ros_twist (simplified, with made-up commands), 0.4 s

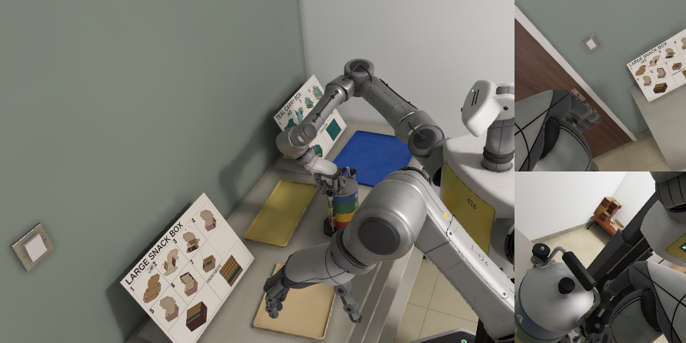R 355 -405 999, 0 0 -100, -86 51 0, 20, tips 16 32 135, 26 68 136, 6 68 136, -11 44 71. L 603 349 1393, 0 -1 -100, -87 50 0, 104, tips 9 10 133, 25 -112 135, 7 -113 135, -11 -113 131. Base. Camera 702 828 1995, -8 -82 -56, -97 20 -15

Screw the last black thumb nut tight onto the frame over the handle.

right_twist: {linear: {x: -0.002, y: 0.000, z: -0.001}, angular: {x: -0.01, y: 0.00, z: -0.73}}
right_gripper: {position: 0.002}
right_thumb: {thumb_x: 0.005, thumb_y: 0.056, thumb_z: -0.024}
right_index: {index_x: -0.007, index_y: -0.032, index_z: -0.012}
right_middle: {middle_x: -0.001, middle_y: -0.029, middle_z: -0.015}
right_ring: {ring_x: 0.000, ring_y: 0.000, ring_z: -0.006}
left_twist: {linear: {x: 0.000, y: 0.000, z: 0.000}, angular: {x: 0.00, y: 0.00, z: 0.00}}
left_gripper: {position: 0.104}
left_thumb: {thumb_x: 0.000, thumb_y: 0.000, thumb_z: 0.000}
left_index: {index_x: 0.000, index_y: 0.000, index_z: 0.000}
left_middle: {middle_x: 0.000, middle_y: 0.000, middle_z: 0.000}
left_ring: {ring_x: 0.000, ring_y: 0.000, ring_z: 0.000}
cmd_vel: {linear: {x: 0.000, y: 0.000}, angular: {z: 0.000}}
